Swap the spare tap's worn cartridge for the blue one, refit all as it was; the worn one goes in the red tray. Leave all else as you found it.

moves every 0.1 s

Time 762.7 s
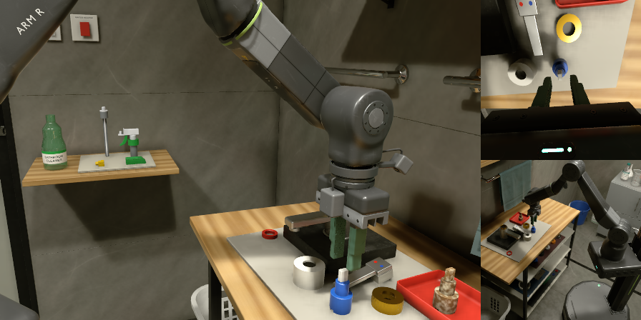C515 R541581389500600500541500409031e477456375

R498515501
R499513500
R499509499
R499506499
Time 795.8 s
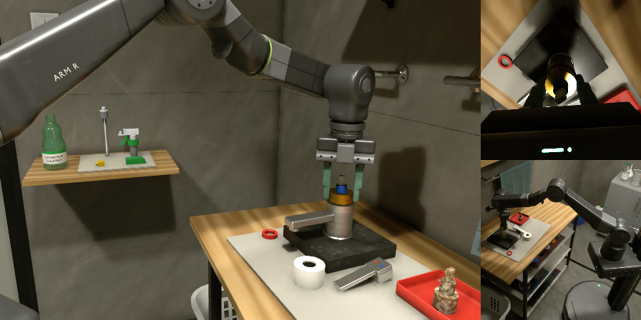C515 R553574443500600500595500467048e478479401

R499499500500555500500
R498499500500555500500
R498499500500555500500
R499499499500555500500
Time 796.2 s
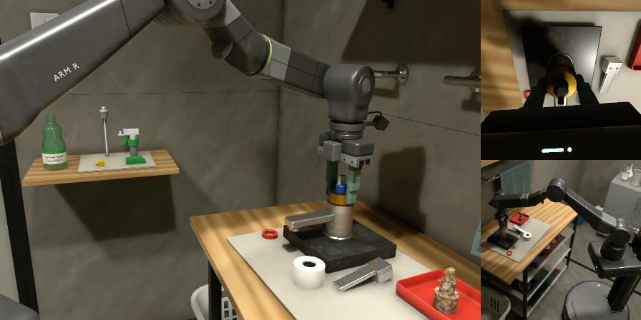C515 R553574443500600500549500413048e478479401

R499499499500555500500
R499499499500555500500
R499499499500554500500
R499499499500554500500
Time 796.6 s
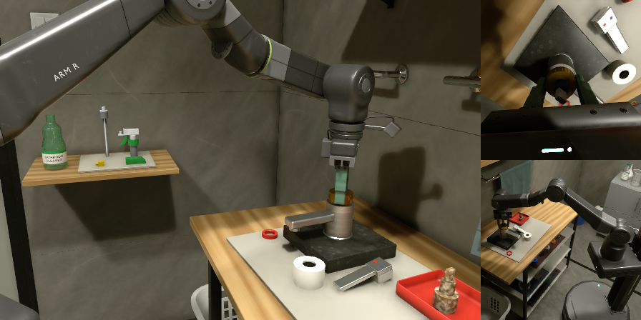C515 R553574443500600500459500409048e478479401

R499499499500555500500
R499499499500555500500
R498499499500555500500
R498499499500555500500
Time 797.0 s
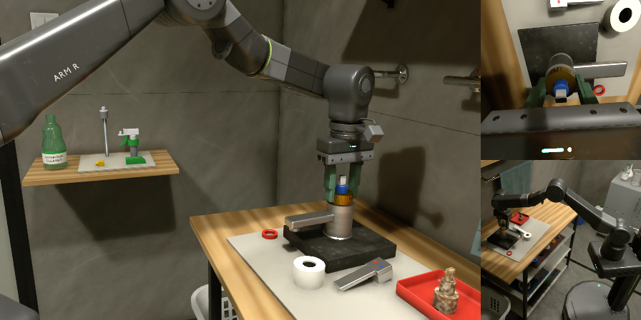C515 R553574443500600500405500470048e478479401

R498499499500555500500
R499499499500555500500
R499499499500553500500
R498499499500536500500
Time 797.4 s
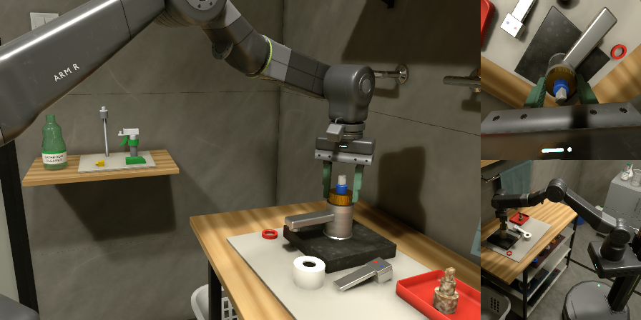C515 R553574443500600500409500541048e478479401

R498499499500514500500
hold
hold
R498499499500500500510
hold
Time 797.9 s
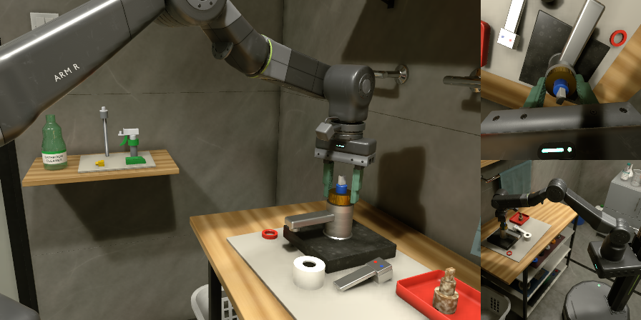C515 R553574443500600500420500560048e478479401

hold
hold
R499499500500491500500
R499499500500470500500
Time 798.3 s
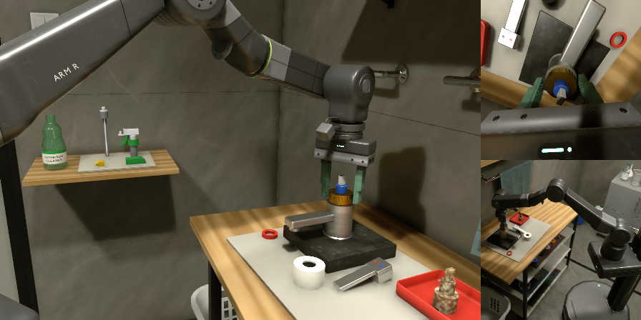C515 R553574443500600500417500556058e478479401

R499499500500453500500
R499499500500447500500
R499499500500446500500
R499499500500446500500
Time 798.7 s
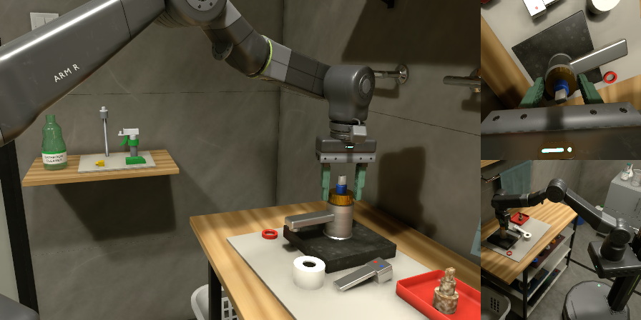C515 R553574443500600499401500483058e478479401

R498498500501446500500
R498498499501446500500
R499499499500446499500
R499499500500446499500
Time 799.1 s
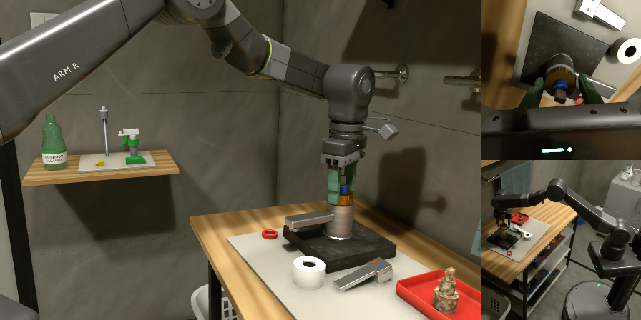C515 R553574443500600500445500416058e478478401

R499499500500446500500
R499498499500447500500
R499499499500455500500
R499499500500475500500
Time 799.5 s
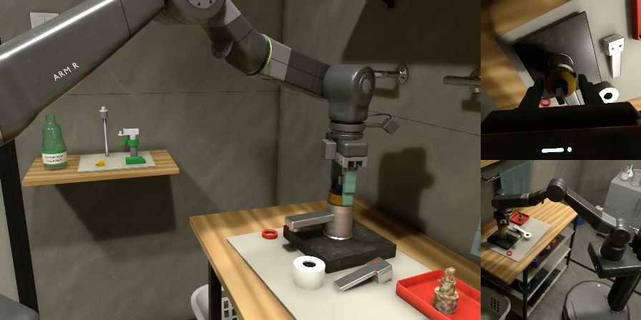C515 R553574443500600500519500402058e478478401

R499499500
hold
R498499500500501499460
R498499500500500499460
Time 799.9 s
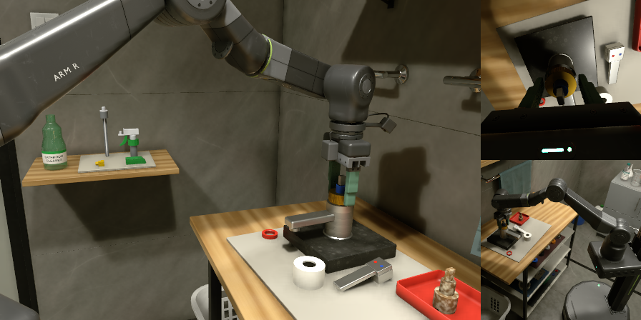C515 R553574443500600500525500403058e478478401

R499498499500500500460
R499498499
R499499500500500500490
R499499500500500500490
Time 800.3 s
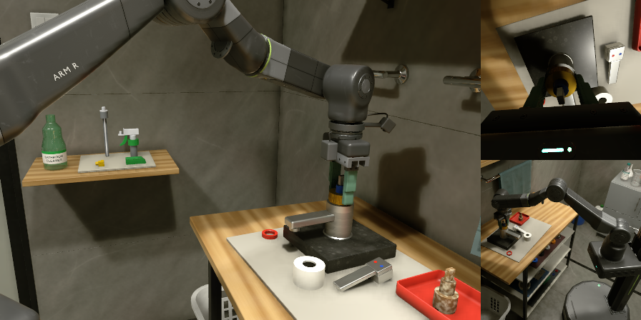C515 R552574443500600500525500403047e478478401

R499499500500508500490
R499499500500527500500
R499499499500542500500
R499499499500547500500
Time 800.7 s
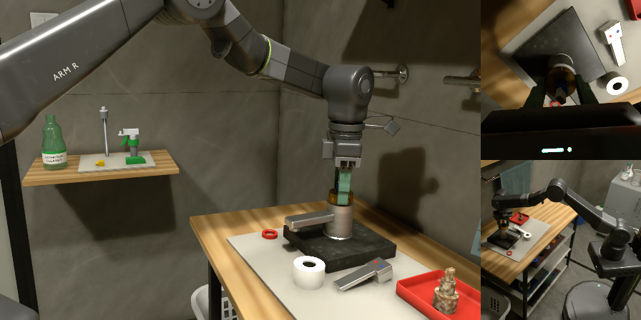C515 R552574443500600500480500402047e478478401

R499499499500548500500
R499499499500548500500
R499499499500543500500
R499499499500530500500
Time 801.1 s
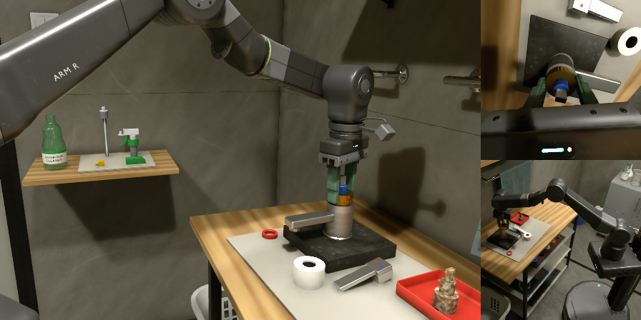C515 R553574443500600500424500435047e478479401

R499499499500520500500
R499499499500516500500
R499499499500515500500
R499499499500514500500
